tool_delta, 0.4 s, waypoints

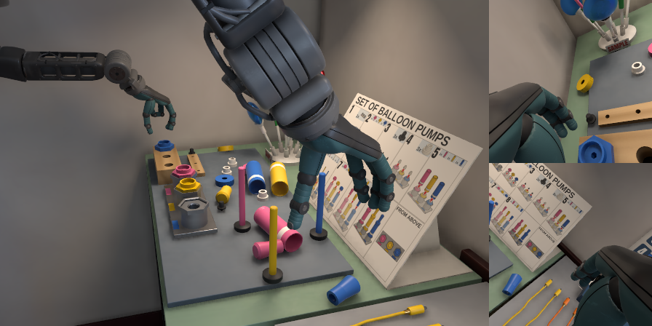R 108 258 472, -1 100 1, 86 0 50, 96, tips 15 -12 123, 21 106 124, 4 106 125, -13 107 122. L -264 401 1251, 0 100 -2, -75 -1 -66, 51, tips 15 -14 124, 24 -80 125, 6 -79 125, -10 -41 66. Base. Camera 1285, 0 38 92, 100 1 0

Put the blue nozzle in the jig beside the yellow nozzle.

Rt500500500 L483494513501499494500i500499500m500500500r500500500 B500500500
